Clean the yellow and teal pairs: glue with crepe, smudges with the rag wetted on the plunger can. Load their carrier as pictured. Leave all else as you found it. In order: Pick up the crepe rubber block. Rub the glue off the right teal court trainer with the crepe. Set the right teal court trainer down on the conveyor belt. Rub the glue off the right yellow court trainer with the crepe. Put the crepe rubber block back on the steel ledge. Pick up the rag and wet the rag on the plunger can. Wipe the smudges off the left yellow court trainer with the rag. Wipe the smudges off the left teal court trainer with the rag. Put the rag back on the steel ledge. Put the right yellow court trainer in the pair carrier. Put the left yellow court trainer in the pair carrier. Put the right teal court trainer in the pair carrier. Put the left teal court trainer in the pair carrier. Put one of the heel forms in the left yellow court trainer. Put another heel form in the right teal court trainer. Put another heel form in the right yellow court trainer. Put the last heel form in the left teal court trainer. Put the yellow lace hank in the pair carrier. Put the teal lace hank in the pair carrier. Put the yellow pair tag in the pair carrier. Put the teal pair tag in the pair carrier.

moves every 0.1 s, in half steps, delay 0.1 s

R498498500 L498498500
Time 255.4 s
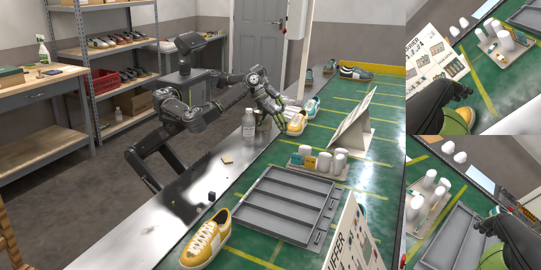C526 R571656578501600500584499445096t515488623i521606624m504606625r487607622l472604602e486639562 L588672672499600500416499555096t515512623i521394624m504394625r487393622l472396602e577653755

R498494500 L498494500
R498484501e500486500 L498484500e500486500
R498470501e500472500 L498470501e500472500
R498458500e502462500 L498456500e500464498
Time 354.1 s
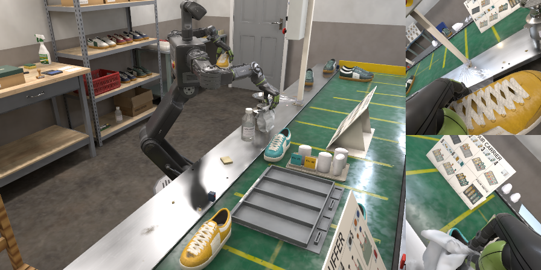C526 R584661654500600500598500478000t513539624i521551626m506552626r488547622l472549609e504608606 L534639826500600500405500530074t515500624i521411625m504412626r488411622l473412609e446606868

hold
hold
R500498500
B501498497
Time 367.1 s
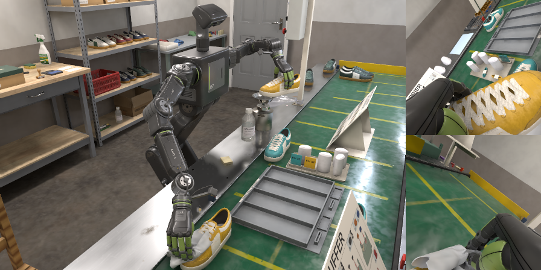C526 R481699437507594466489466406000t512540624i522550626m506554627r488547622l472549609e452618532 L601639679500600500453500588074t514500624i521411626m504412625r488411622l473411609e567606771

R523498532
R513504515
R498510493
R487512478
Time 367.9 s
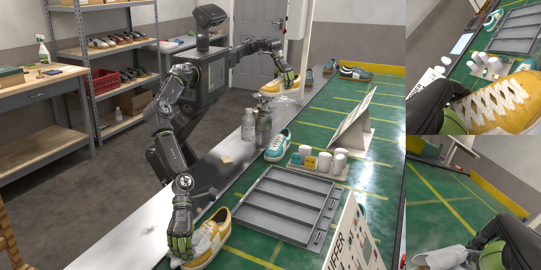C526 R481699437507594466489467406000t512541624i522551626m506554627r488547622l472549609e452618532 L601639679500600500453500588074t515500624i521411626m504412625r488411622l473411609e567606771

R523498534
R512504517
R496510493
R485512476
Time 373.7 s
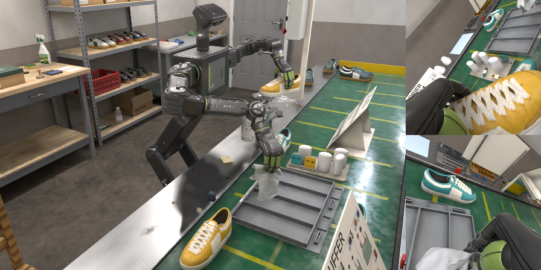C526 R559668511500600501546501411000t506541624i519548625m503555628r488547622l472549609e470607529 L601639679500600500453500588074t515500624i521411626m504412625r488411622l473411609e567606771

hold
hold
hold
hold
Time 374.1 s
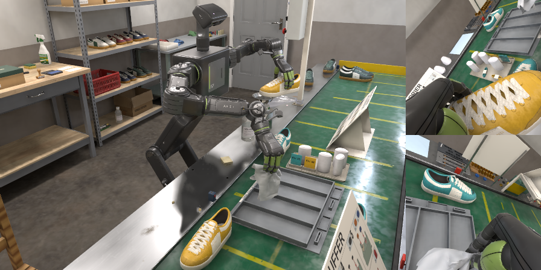C526 R559668511500600501546501411000t505541624i518548625m502555629r487547622l472549609e470607529 L601639679500600500453500588074t515500624i521411626m504412625r488411622l473411609e567606771

hold
hold
hold
hold
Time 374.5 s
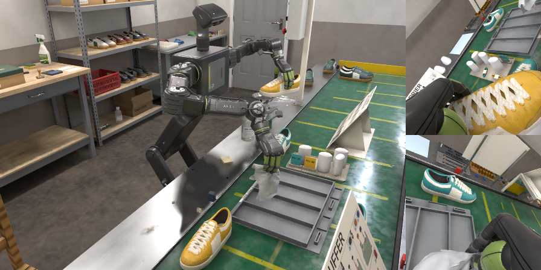C526 R559668511500600501546501411000t505541624i518548625m502555629r487547622l472549609e470607529 L601639679500600500453500588074t515500624i521411626m504412625r488411622l473411609e567606771

hold
hold
hold
hold
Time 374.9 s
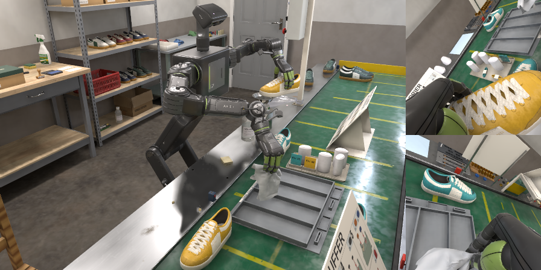C526 R559668511500600501546501411000t505541624i518548625m502555629r487547622l472549609e470607529 L601639679500600500453500588074t515500624i521411626m504412625r488411622l473411609e567606771

Lt503452493l499501500
hold
hold
Ll500503501
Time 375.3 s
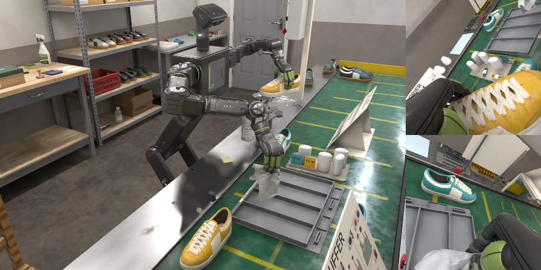C526 R559668511500600501546501411000t505541624i518548625m502555629r487547622l472549609e470607529 L601639679500600500453500588074t516500624i521411626m504412625r488411622l472411609e567606771

hold
hold
hold
Lt500453492i499525497l501501500
hold
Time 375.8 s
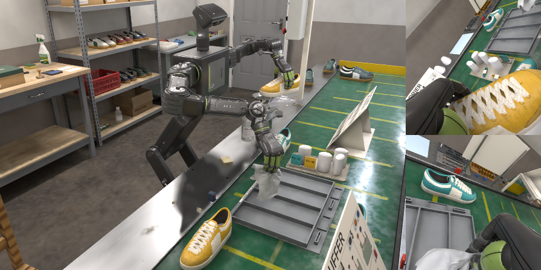C526 R559668511500600501546501411000t505541624i518548625m502555629r487547622l472549609e470607529 L601639679500600500453500588074t516500624i521411626m504412625r488411622l472412610e567606771

hold
hold
hold
hold
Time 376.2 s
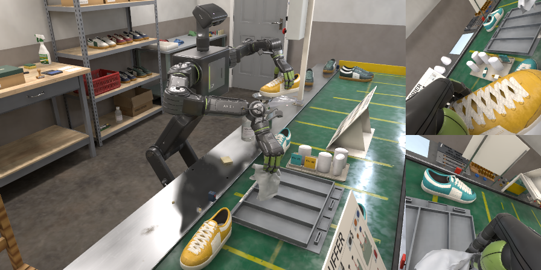C526 R559668511500600501546501411000t505541624i518548625m502555629r487547622l472549609e470607529 L601639679500600500453500588074t516500624i520410625m504411625r488411622l473412609e567606771

hold
hold
hold
hold
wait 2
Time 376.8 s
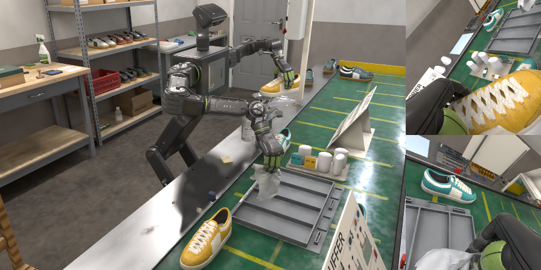C526 R559668511500600501546501411000t505541624i518548625m502555629r487547622l472549609e470607529 L601639679500600500453500588074t516500624i520410625m504411625r488411622l473412609e567606771

Lt499453493l500502501
hold
hold
R497494503 Li500525498r501506500l501500500
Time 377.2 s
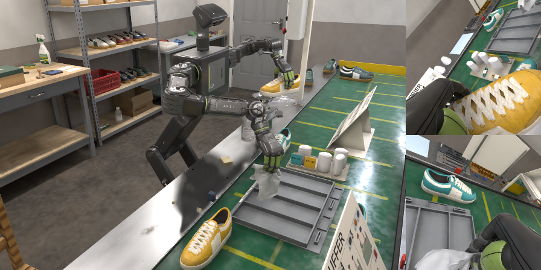C526 R559668511500600501546501411000t505541624i518548625m502555629r487547622l472549609e470607529 L601639679500600500453500588074t515500624i520411625m504412625r488411622l473412610e567606771

R497490503498500501500
hold
R498496501
hold
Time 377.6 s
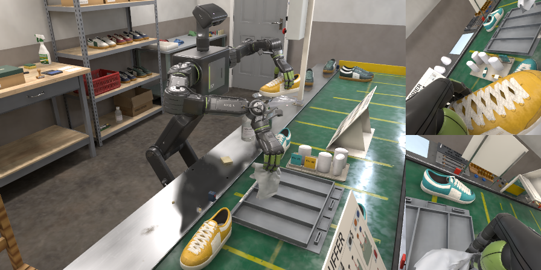C526 R559667511499600500546500411000t505541624i518548625m502555629r487547622l472549609e470606529 L601639679500600500453500588074t515500624i521411625m504411625r488411622l473411609e567606771

hold
hold
hold
R496498501
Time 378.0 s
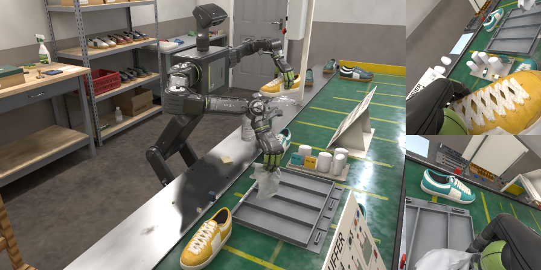C526 R558667511499600500546500411000t505541624i518548625m502555629r487547622l472549609e470606529 L601639679500600500453500588074t515500624i521411625m504411625r488411622l473411609e567606771

hold
hold
hold
Lm500512499r500506500l499501500
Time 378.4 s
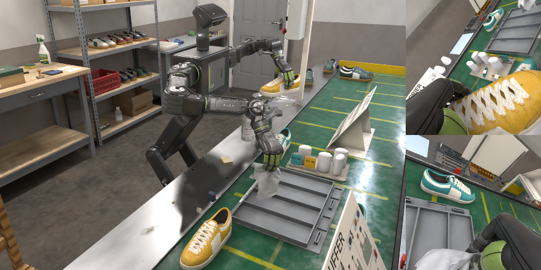C526 R558667511499600500546500411000t505541624i518548625m502555629r487547622l472549609e470606529 L601639679500600500453500588074t515500624i521411625m504411625r488411622l473411609e567606771

B506498500
B517494501
R501502496 B530489502
B541486503
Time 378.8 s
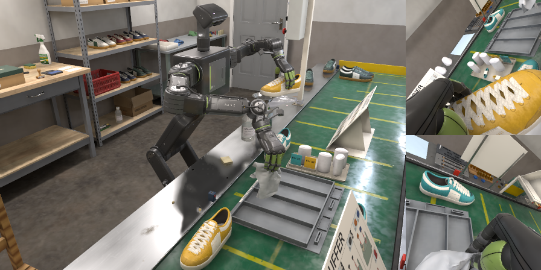C526 R562666507500600499547499412000t505541624i518548625m502555629r487547622l472549609e475606524 L604639676501600500453501588074t515500624i521411625m504412626r488411622l473412609e571606766

R507508489502500500500 B548483503
B551482503
B548483503
B541486502
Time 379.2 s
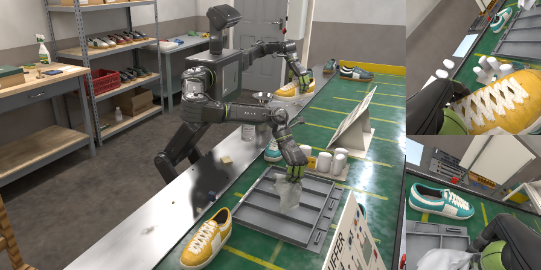C526 R579668488499600500548500412000t505541624i518548625m502555629r487547622l472549609e490606506 L620639657500600501452499588074t515500624i521411625m504412626r488411622l473412609e584606749

B531489502
B518494501
hold
hold
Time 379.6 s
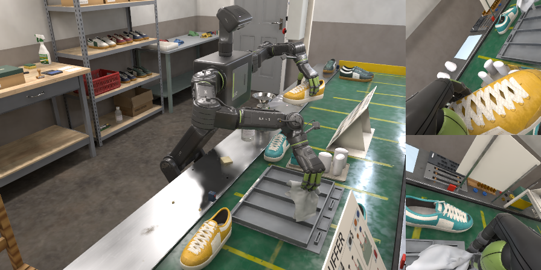C526 R585668481499600500548500412000t505541624i518548625m502555629r487547622l472549609e495606499 L625639650500600501452499588074t515500624i521411625m504412626r488411622l473412609e589606742

hold
hold
hold
hold
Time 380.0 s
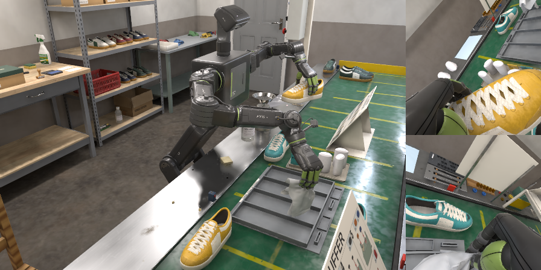C526 R584667482500600500548500412000t505541624i518548625m502555629r487547622l472549609e496606499 L625639651500600500452500588074t515500624i521411625m504412626r488411622l473412609e589606742

hold
hold
hold
hold
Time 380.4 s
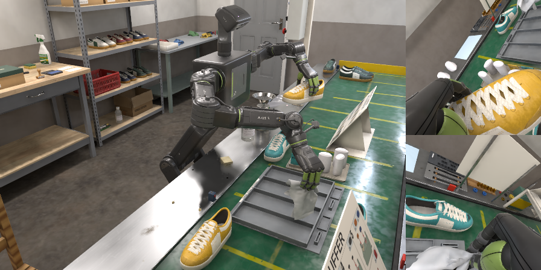C526 R584667482500600500548500412000t505541624i518548625m502555629r487547622l472549609e496606499 L625639651500600500452500588074t515500624i521411625m504412626r488411622l473412609e589606742

hold
hold
hold
hold
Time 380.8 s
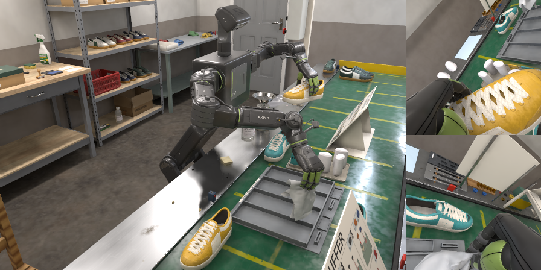C526 R584667482500600500548500412000t505541624i518548625m502555629r487547622l472549609e496606499 L625639651500600500452500588074t515500624i521411625m504412626r488411622l473412609e590606742

hold
hold
hold
hold
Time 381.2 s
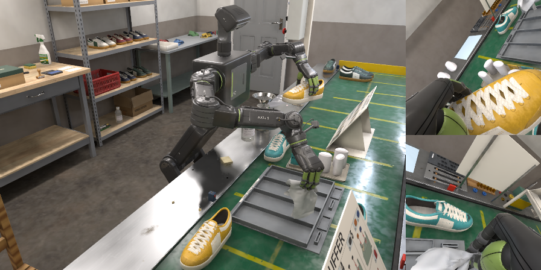C526 R584667482500600500548500412000t505541624i518548625m502555629r487547622l472549609e496606499 L625639651500600500452500588074t515500624i521411625m504412626r488411622l473412609e589606742

hold
hold
hold
Lt501452493l501500500
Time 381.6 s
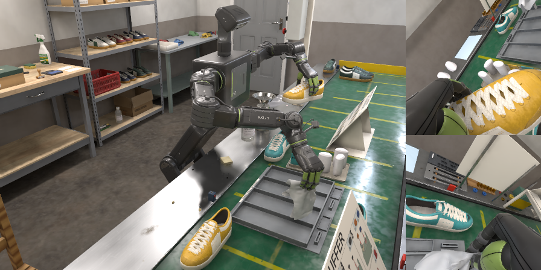C526 R584667482500600500548500412000t505541624i518548625m502555629r487547622l472549609e496606499 L625639651500600500452500588074t515500624i521411625m504412626r488411622l473412609e589606742

hold
hold
hold
hold
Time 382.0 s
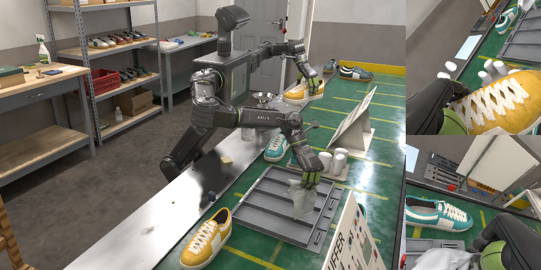C526 R584667482500600500548500412000t505541624i518548625m502555629r487547622l472549609e496606499 L625639651500600500452500588074t515500624i521411625m504411626r488411622l473411609e589606742

hold
hold
hold
hold
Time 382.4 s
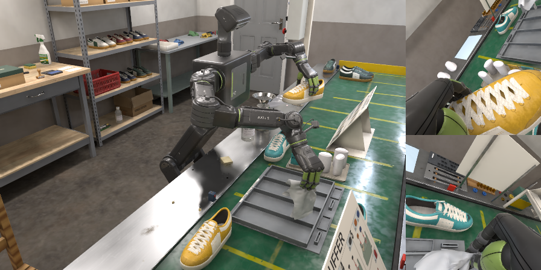C526 R584667482500600500548500412000t505541624i518548625m502555629r487547622l472549609e496606499 L625639651500600500452500588074t515500624i521411625m504411626r488411622l473411609e589606742

hold
hold
hold
Lt502453493i500525498l499501500
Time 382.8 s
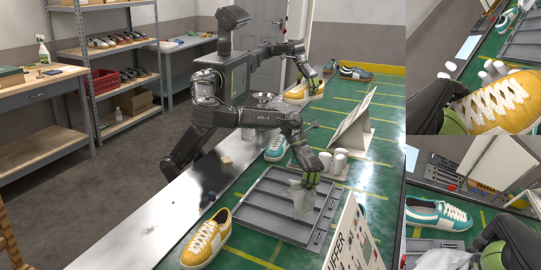C526 R584667482500600500548500412000t505541624i518548625m502555629r487547622l472549609e496606499 L625639651500600500452500588074t515500624i521411625m504411626r488411622l473411609e589606742

R498500500
R505510487495500495500
R512522468491500487500
R520536451484500480500
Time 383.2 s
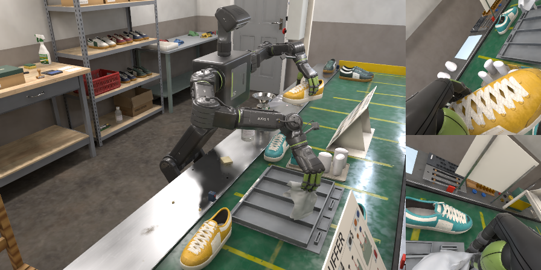C526 R586670479504600496548495412000t505541624i518548625m502555629r487547622l472549609e496608499 L625639651500600500452500588074t516500624i521411625m504412626r488412622l473412610e589606742

R525546440481502475500t512525490i502487494m502486493
R526552434480504473500t512529487i501485493m502485492
R527552430478504472500t513533485i501483492m502484492
R529552431479504474500t513536482i499481490m503483491 Lt499452492m500512498l500499500
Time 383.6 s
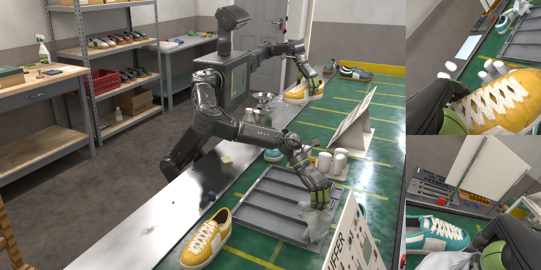C526 R593681464522596482543474414000t506542624i521545624m500555629r487547622l472549609e498616500 L625639651500600500452500588074t516500624i521411625m504412626r488412622l473412610e589606742

R531550433483504477500t514539479i497482490m505482490e537544509
R530544435488502483500t515542475i497481489m506480489e545538511
R530536437493502488500e550534514
R531530442e555530518
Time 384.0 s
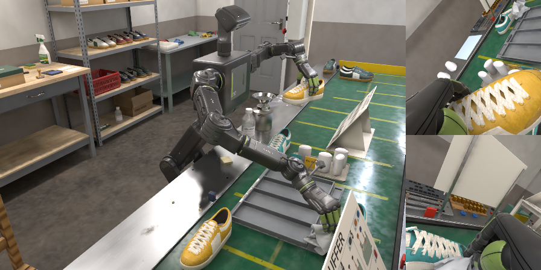C526 R600690450533591473538461416000t505544623i521542623m500556629r487547622l472549609e508624502 L625639651500600500452500588074t515500624i521411625m504411626r488411622l473411609e589606742

R529530447t515540476e565528520
R522526458
R515520471
R506512483
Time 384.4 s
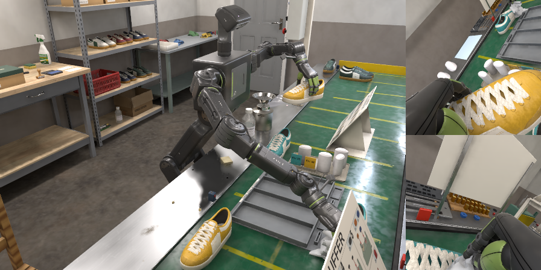C526 R606697441533590473538461416000t505544623i521542623m500556629r487547622l472549609e519629506 L625639651500600500452500588074t515500624i521411625m504411626r488411622l473411609e589606742

Rt514535481i498486492m505481490
R498496500498500500500t512528487i498490494m505483492
Rt511520492i499494497m504486493
Rt511520493
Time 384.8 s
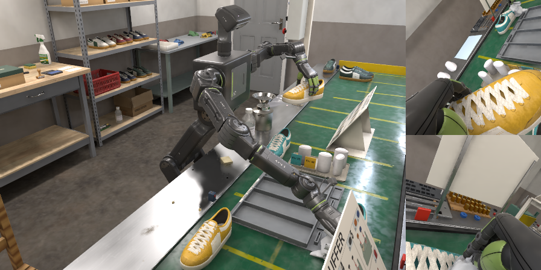C526 R606697440534590473538460416000t506544623i521543623m505558629r487547622l472549609e520630507 L625639651500600500452500588074t515500624i521411625m504411626r488411622l473411609e589606742

hold
hold
R498500501
R498506500
R498510500
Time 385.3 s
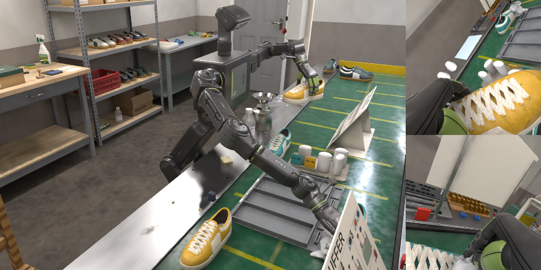C526 R606697440534590472538460416000t505543623i521543623m502557629r487547622l472549609e520630507 L625639651500600500452500588074t515500624i521411625m504411626r488411622l473411609e589606742

R498510501
R498508501
R500510502
R498496501t512524490i499491495m503483492
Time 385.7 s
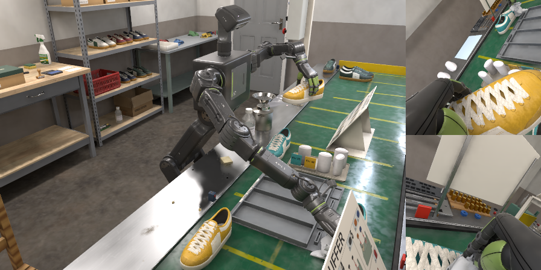C526 R606699440534590472537460416000t505544623i521544623m502558629r487547622l472549609e521632508 L625639651500600500452500588074t515500624i521411625m504411626r488411622l473411609e589606742

hold
Ri499490495
hold
hold
